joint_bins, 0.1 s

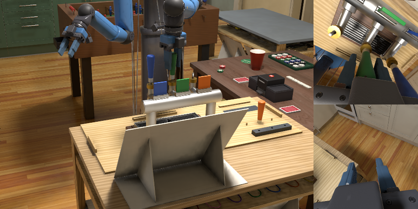R joints 44 -12 139 7 -78 -7, 392 -478 292, 63 -44 -64, -58 -82 0, 42. L joints -26 62 41 0 -103 58, 671 -67 312, 0 0 -100, 54 -84 0, 38. Torso joints 789. Base. Camera 2181 -390 838, -90 16 -41, 17 99 1

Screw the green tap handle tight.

128 128 128 128 128 128 113 128 128 128 128 128 164 104 128 128 128 128
